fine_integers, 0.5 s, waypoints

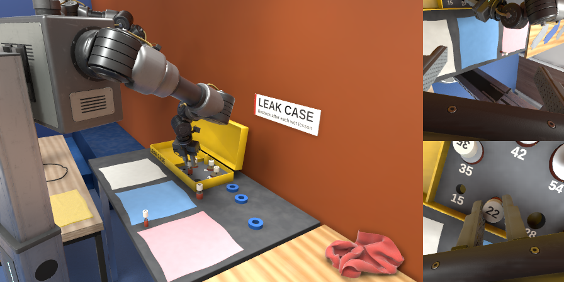R 548 -42 879, 33 9 -94, 26 -97 0, 23. L 536 177 1256, -16 -63 -76, -47 -63 62, 110. Base. Camera -350 -877 1427, 74 59 -34, 63 -78 1
54790,-4205,87911,-30246,-4013,-5360,2308,53554,17663,125619,23471,-6632,194,10997,0,0,0

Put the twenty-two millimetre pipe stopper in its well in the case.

54743,-4207,86419,-30240,-4011,-5364,1737,53550,17635,125628,23473,-6633,195,10997,3,-3,-3
